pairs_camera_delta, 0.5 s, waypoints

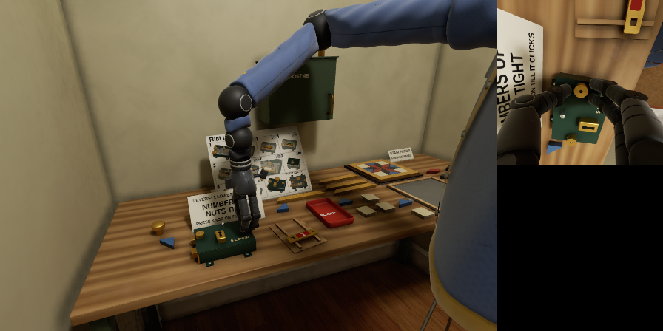R -13 172 766, 5 94 34, 38 30 -88, 30, tips 0 -27 177, 15 26 178, -15 25 178. Base. Camera 484, -5 -94 -34

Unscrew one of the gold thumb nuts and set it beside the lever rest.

position x=+2 y=+0 z=+1 rotation rx=+2.2 ry=+37.0 rz=+13.4 thumb thumb_x=+0 thumb_y=+1 thumb_z=+0 index index_x=+0 index_y=+0 index_z=+0 middle middle_x=+0 middle_y=+1 middle_z=+0 | base forward=+0 left=-1 turn_left=+0.0
